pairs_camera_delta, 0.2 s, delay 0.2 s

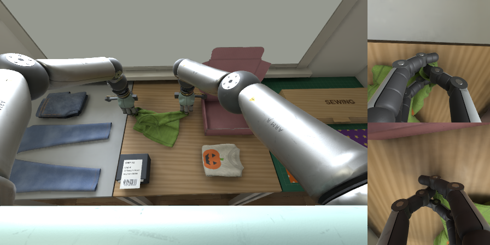R 14 -76 890, 0 45 89, 0 89 -45, 0, tips 0 3 140, 23 -8 141, 0 17 150, -23 -7 140. L -272 -65 887, 0 45 89, -1 -89 45, 0, tips 0 -1 141, 23 7 141, 0 -16 150, -23 5 141. Base. Head 0 57. Camera 747, 0 -54 -84

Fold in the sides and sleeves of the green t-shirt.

R: position x=+2 y=+0 z=+0 rotation rx=+0.1 ry=+0.1 rz=+0.0 grip=+1 thumb thumb_x=+0 thumb_y=+14 thumb_z=-9 index index_x=+0 index_y=-1 index_z=-1 middle middle_x=+0 middle_y=-26 middle_z=-10 ring ring_x=+0 ring_y=+0 ring_z=+0 | L: position x=+0 y=+0 z=+0 thumb thumb_x=+0 thumb_y=-14 thumb_z=-9 index index_x=+0 index_y=+0 index_z=+0 middle middle_x=+0 middle_y=+25 middle_z=-10 ring ring_x=+0 ring_y=+1 ring_z=-1 | base forward=+0 left=+0 turn_left=+0.0
